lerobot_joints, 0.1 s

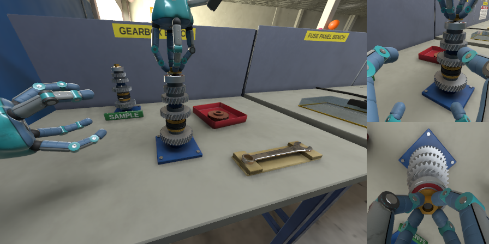R joints 99 54 -80 100 -75 87 167, 455 -164 243, 0 1 -100, 19 98 1, 17, tips 0 -14 122, 15 0 122, 0 16 124, -16 0 124. L joints 33 46 -54 116 -129 4 -44, 438 30 170, 43 -90 -1, -64 -31 70, 90, tips 0 52 123, 51 0 123, 0 -51 124, -51 0 123. Torso joints 438. Base. Camera 159 -41 260, 79 -40 -46, -45 -89 0
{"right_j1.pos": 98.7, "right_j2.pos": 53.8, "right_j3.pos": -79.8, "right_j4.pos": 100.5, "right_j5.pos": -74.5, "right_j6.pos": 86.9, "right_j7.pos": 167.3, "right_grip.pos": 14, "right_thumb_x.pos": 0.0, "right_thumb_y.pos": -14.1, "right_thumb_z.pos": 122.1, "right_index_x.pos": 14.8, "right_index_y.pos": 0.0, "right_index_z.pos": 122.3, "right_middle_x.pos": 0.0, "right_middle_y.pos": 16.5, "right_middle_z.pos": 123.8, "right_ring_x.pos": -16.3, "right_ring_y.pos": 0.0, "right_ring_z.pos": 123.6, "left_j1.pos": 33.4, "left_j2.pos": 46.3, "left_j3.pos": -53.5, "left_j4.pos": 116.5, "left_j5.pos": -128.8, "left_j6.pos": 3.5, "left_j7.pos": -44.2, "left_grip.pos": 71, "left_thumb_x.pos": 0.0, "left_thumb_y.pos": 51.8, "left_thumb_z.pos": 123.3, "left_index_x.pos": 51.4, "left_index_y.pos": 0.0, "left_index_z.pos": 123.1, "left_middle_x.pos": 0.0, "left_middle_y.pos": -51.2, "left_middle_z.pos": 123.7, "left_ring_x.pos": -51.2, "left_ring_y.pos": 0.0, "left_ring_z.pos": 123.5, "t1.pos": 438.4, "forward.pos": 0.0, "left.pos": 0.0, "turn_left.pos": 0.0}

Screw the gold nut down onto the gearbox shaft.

{"right_j1.pos": 98.7, "right_j2.pos": 53.6, "right_j3.pos": -79.7, "right_j4.pos": 100.2, "right_j5.pos": -74.4, "right_j6.pos": 87.7, "right_j7.pos": 164.7, "right_grip.pos": 2, "right_thumb_x.pos": 0.0, "right_thumb_y.pos": -12.6, "right_thumb_z.pos": 121.1, "right_index_x.pos": 12.3, "right_index_y.pos": 0.0, "right_index_z.pos": 120.8, "right_middle_x.pos": 0.0, "right_middle_y.pos": 13.5, "right_middle_z.pos": 122.3, "right_ring_x.pos": -13.3, "right_ring_y.pos": 0.0, "right_ring_z.pos": 122.1, "left_j1.pos": 33.4, "left_j2.pos": 46.2, "left_j3.pos": -53.5, "left_j4.pos": 116.5, "left_j5.pos": -128.9, "left_j6.pos": 3.6, "left_j7.pos": -44.2, "left_grip.pos": 71, "left_thumb_x.pos": 0.0, "left_thumb_y.pos": 51.6, "left_thumb_z.pos": 123.2, "left_index_x.pos": 51.7, "left_index_y.pos": 0.0, "left_index_z.pos": 123.1, "left_middle_x.pos": 0.0, "left_middle_y.pos": -50.7, "left_middle_z.pos": 123.5, "left_ring_x.pos": -51.6, "left_ring_y.pos": 0.0, "left_ring_z.pos": 123.4, "t1.pos": 438.5, "forward.pos": 0.1, "left.pos": 0.0, "turn_left.pos": 0.0}
